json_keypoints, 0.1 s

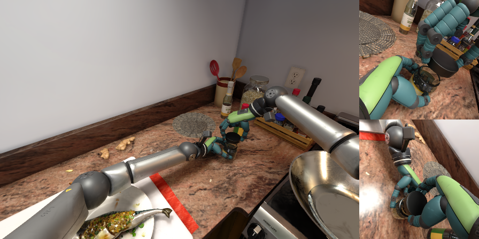R 680 -147 1031, -1 0 -100, 23 97 0, 55, tips 16 11 125, 24 81 125, 6 81 126, -10 43 56, -22 42 51. L 679 -142 946, -1 -88 -47, -100 0 1, 55, tips 15 -11 125, 23 -81 126, 6 -81 125, -10 -40 64, -21 -39 58. Camera 138 11 1470, 82 10 -56, 12 -99 0
{"right": {"points": [680.7, -147.2, 1150.9, 671.1, -183.9, 1031.0, 688.6, -110.6, 1030.9], "thumb": [15.6, 10.5, 124.5], "index": [23.7, 81.0, 125.4], "middle": [6.2, 80.9, 125.5], "ring": [-10.0, 42.8, 56.0], "little": [-22.2, 42.1, 50.9]}, "left": {"points": [680.2, -36.2, 1002.4, 642.0, -141.9, 946.3, 716.6, -142.3, 945.7], "thumb": [15.1, -11.4, 124.6], "index": [23.3, -80.8, 125.7], "middle": [5.9, -81.3, 125.2], "ring": [-9.8, -40.2, 63.9], "little": [-21.0, -39.4, 57.7]}}

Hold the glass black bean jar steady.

{"right": {"points": [680.7, -147.2, 1147.9, 672.8, -176.7, 1028.0, 686.9, -117.8, 1027.9], "thumb": [16.2, 28.5, 122.6], "index": [22.6, 70.7, 124.6], "middle": [6.2, 72.7, 124.2], "ring": [-10.1, 42.9, 55.9], "little": [-21.7, 41.7, 50.9]}, "left": {"points": [680.2, -36.2, 1002.5, 649.8, -141.9, 946.3, 708.9, -142.2, 945.9], "thumb": [19.1, -54.5, 112.2], "index": [21.4, -56.9, 120.7], "middle": [5.5, -56.8, 118.2], "ring": [-9.8, -40.2, 60.9], "little": [-20.4, -39.3, 56.1]}}
